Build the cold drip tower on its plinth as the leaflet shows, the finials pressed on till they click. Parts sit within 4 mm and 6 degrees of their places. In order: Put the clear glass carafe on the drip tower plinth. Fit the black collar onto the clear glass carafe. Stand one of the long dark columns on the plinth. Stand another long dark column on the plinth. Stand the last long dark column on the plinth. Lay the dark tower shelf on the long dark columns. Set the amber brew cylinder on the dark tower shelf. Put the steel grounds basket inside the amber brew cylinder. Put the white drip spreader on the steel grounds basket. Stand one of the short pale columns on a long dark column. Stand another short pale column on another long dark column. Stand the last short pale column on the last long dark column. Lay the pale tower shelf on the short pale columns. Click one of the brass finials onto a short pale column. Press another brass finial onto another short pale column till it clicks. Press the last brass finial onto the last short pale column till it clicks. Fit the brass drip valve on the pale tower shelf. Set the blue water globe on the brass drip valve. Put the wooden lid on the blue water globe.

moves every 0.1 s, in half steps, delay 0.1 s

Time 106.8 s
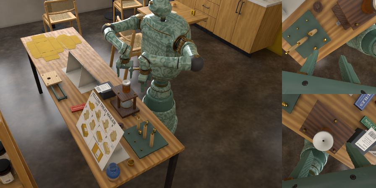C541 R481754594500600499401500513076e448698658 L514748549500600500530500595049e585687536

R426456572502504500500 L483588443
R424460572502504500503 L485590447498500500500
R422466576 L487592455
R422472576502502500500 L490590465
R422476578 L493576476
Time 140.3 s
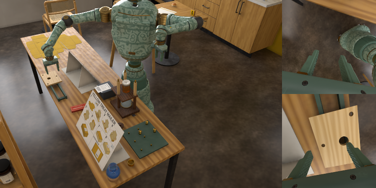C541 R330803663500600500416500445079e360713718 L543741632500600500441500581048e608681663

hold
hold
R500498500
R500502500
R500518504500498500500
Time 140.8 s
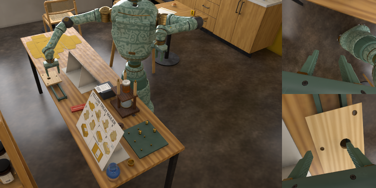C541 R330807663500600500416500445079e361715716 L543741632500600500441500581048e608681663

R500536508
R498542508
R498538506
R500524502
hold
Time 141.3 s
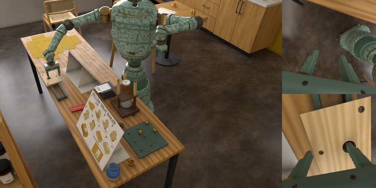C541 R330815664500600500417500445079e363719714 L543741632500600500441500581048e608681663

hold
R500498502500500500482
hold
hold
hold
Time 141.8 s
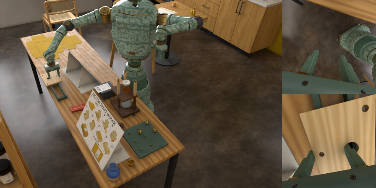C541 R330816664500600500417500445066e363720713 L543741632500600500441500581048e608681663

hold
R500498500500500500494
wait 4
R500498498
hold
hold
hold
R500474502
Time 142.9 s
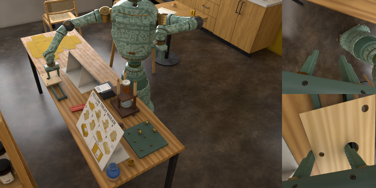C541 R330816664500600500417500445066e363720713 L543741632500600500441500581048e608681663

R500450502
R500436502
R502432502
R500428500
R500424500
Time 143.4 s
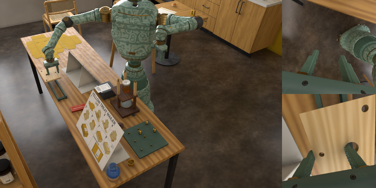C541 R330805664500600500417500445066e360713718 L543741632500600500441500581048e608681663

R500416502
R500408502
R502396502
R502388500
R500384500
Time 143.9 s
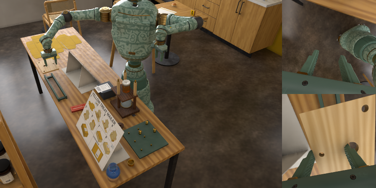C541 R330782664500600500417500445066e358706727 L543741632500600500441500581048e608681663

R500382500
R500382502
R502388502
R502408500
R502432498
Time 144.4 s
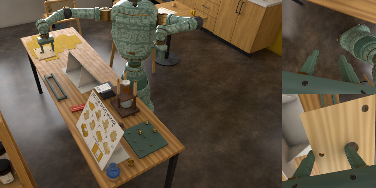C541 R330753664500600500417500445066e358701731 L543741632500600500441500581048e608681663

R500462498
R500486500
hold
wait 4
R500500502
hold
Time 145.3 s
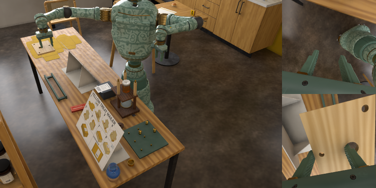C541 R330744664500600500417500445066e358699729 L543741632500600500441500581048e608681663

hold
hold
hold
B500505496
B501511489
R504496500 B503517482
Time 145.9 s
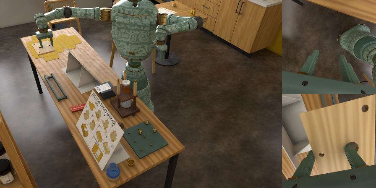C541 R330744665500600500416501445066e359699730 L543740632500600500442500581048e609681662

B504523477
L502500498 B504529472
B505534466
B506539461
B508544456
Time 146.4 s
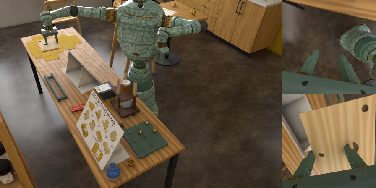C541 R337744678500600500411500454066e371699738 L545740623500600500450500587048e613681649

B509548451
B510553446
B510557443
B511560439
B511563436
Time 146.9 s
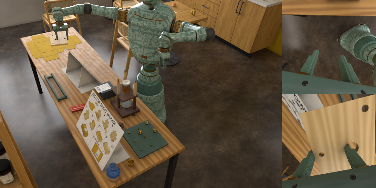C541 R354744699500600500404500472066e397699751 L548740606500600500467500595048e619681620

B512566433
B513568432
B514570430
B514571428
B514572427
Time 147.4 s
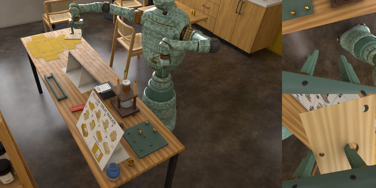C541 R381744721500600500400500496066e435699762 L546740584500600500492500600048e619681580

B514572427
B514572428
B514571429
B513569430
B513568431
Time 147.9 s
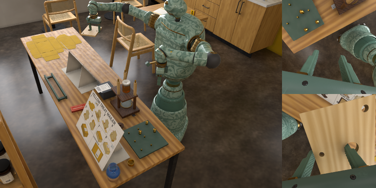C541 R415744737500600500402500522066e478699762 L539741561500600500518500598048e608681539

B512566433
B512563436
B511560440
B510557443
B509553447
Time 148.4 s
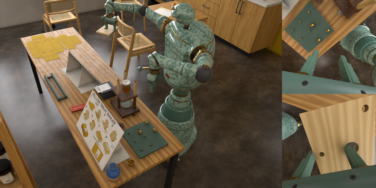C541 R448744743500600500410500544066e515699753 L527741543500600500540500592048e589681505

B509548451
B508544456
B507539460
B505534466
B504529471
